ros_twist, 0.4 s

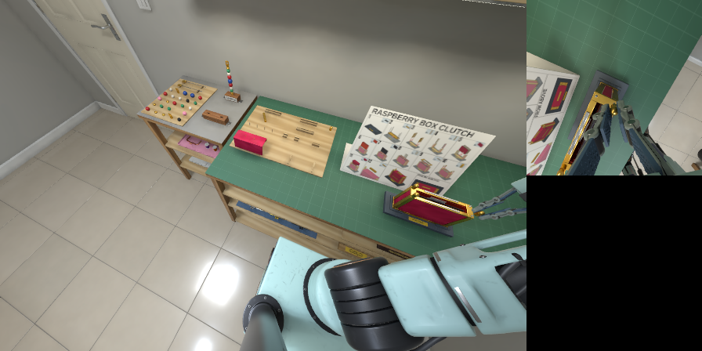R 451 -415 173, 0 0 -100, -76 -65 0, 13. Base. Camera -18 163 720, 48 21 -85, 40 -91 0

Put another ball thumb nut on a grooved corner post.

twist: {linear: {x: 0.001, y: -0.002, z: -0.021}, angular: {x: 0.00, y: 0.00, z: 0.00}}
gripper: {position: 0.000}
cmd_vel: {linear: {x: 0.000, y: 0.000}, angular: {z: 0.000}}
